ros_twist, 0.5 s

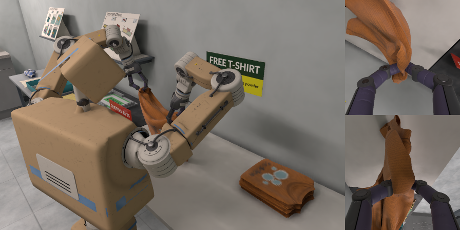R 406 -63 1047, 8 39 -92, -99 15 -2, 3, tips 0 -10 144, 0 9 144. L 499 186 1116, 24 -22 -95, -23 94 -27, 1, tips 0 10 144, 0 -7 144. Base. Camera -428 -670 1579, 72 53 -44, 57 -82 -5

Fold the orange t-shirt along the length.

right_twist: {linear: {x: -0.048, y: -0.069, z: 0.106}, angular: {x: -0.01, y: -0.02, z: 0.03}}
right_gripper: {position: 0.000}
right_thumb: {thumb_x: 0.000, thumb_y: 0.000, thumb_z: 0.000}
right_index: {index_x: 0.000, index_y: 0.000, index_z: 0.000}
left_twist: {linear: {x: -0.092, y: -0.001, z: 0.065}, angular: {x: -0.18, y: 0.26, z: 0.56}}
left_gripper: {position: 0.000}
left_thumb: {thumb_x: 0.000, thumb_y: 0.000, thumb_z: 0.000}
left_index: {index_x: 0.000, index_y: 0.000, index_z: 0.000}
cmd_vel: {linear: {x: 0.000, y: 0.000}, angular: {z: 0.000}}
